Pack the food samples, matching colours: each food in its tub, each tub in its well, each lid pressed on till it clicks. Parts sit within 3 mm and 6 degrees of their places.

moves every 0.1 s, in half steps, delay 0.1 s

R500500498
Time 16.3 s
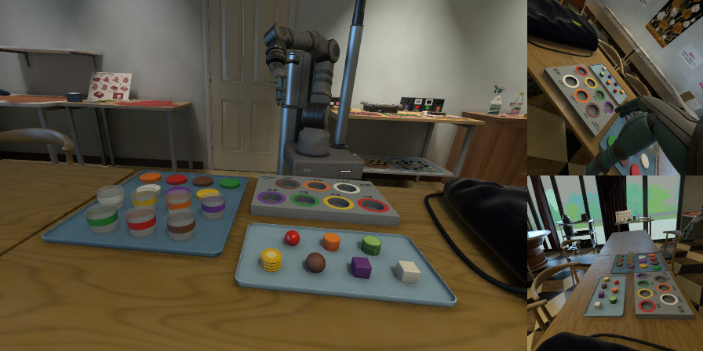C521 R510512453500600500506500400081t513490603i518589604m503590605e561469534

Rm500499500
Ri498500500m500484499
Ri496500500m500463488
Ri496500500m501452468
Ri497500500m502463463
Rm502483472
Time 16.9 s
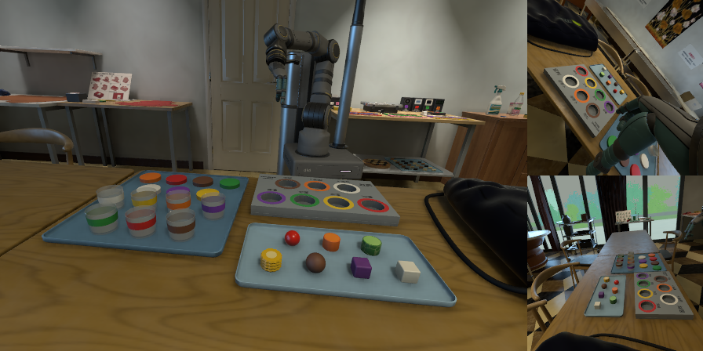C521 R510512453500600500506500400065t513490603i514589604m504546586e561469534

hold
Rm500498494
Rm500500496
B503497498
B511488492
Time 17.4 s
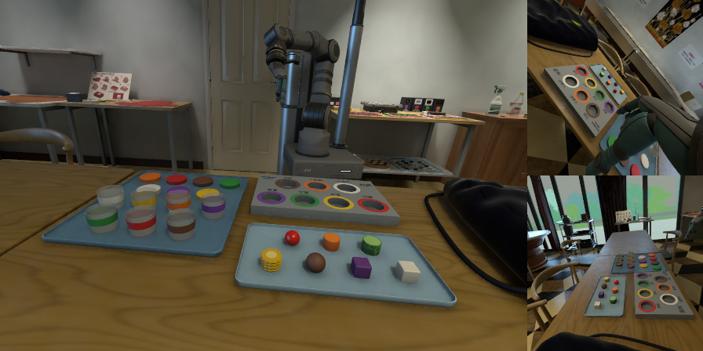C521 R510512453500600500506500400061t513489603i513589604m505536564e561469534

Rm500500499 B522477483
B531467476
B537460472
B538457471
B537459472
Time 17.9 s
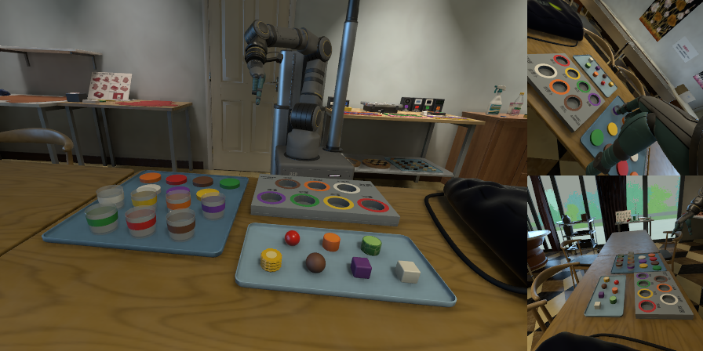C521 R490512441500600500499500400061t513489603i513589604m505537562e549469521

B532466476
B524475482
B513486489
R502498502
hold
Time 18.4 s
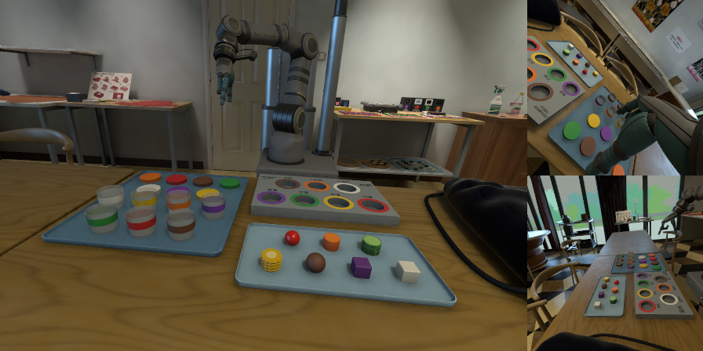C521 R471512432500600500492500400061t513489603i513589604m505537562e533469506

hold
hold
hold
R504504489t500505501i500495501
R512510476t500511501i500490501
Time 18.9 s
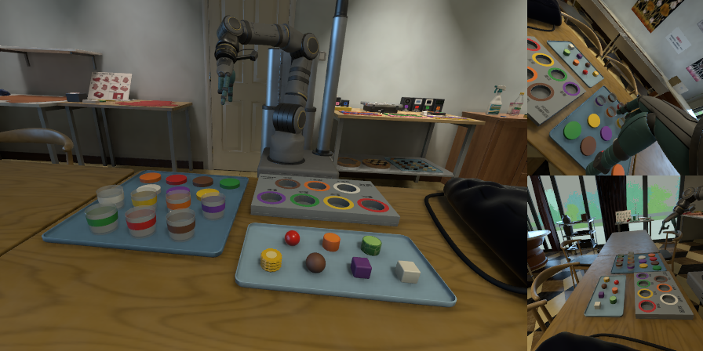C521 R471512433500600500492500400061t513489603i513589604m505537562e533469506

R525522454t500512501i500488501
R534532433t500513500i500487500
R545542410t500512500i500487500
R553548396t500512500i500489500
R559552387500498500500t500512499i500489499m500500499
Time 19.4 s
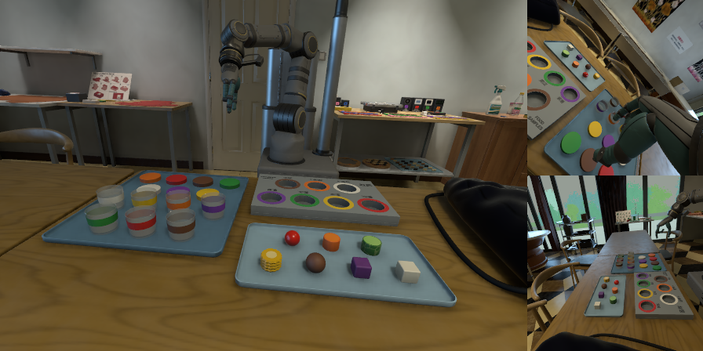C521 R477517422500600500492500400033t513507604i513570605m505537562e532468504

R562554383t500501500i500499500m500499500
R564554381t500501500i500497500m500499500
R564554381t501516497i501483497m500500499
R564554381t500501500i499500500m500501500
R562556381
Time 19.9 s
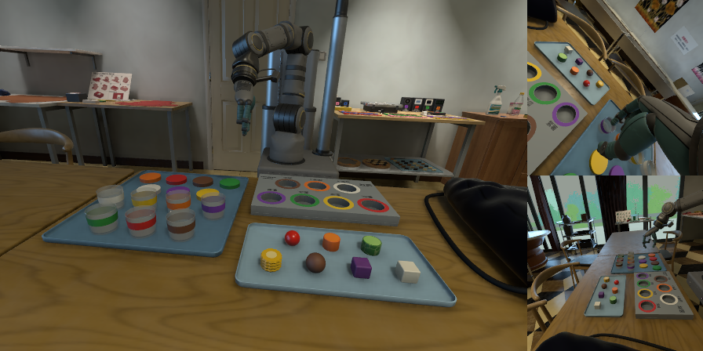C521 R488527399500600501493501400014t513520604i513556604m505536562e526465493

R564556381m500500501
R562556381498498500500
R564554381i500502500
R562554381
R564556381
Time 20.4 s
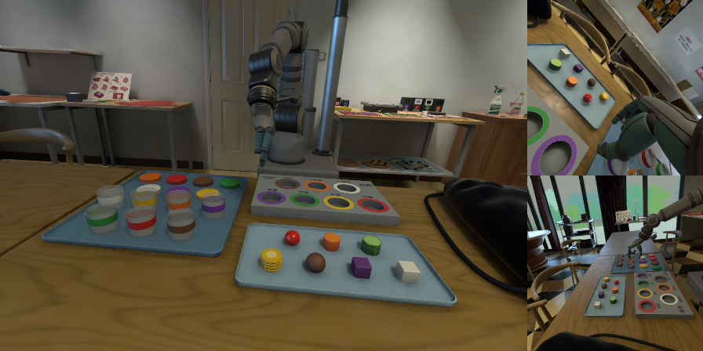C521 R500538376500600501493501400024t513514604i512565605m505536562e519465475

R562558381
R559562389
R552568402
R540568424
R528566444
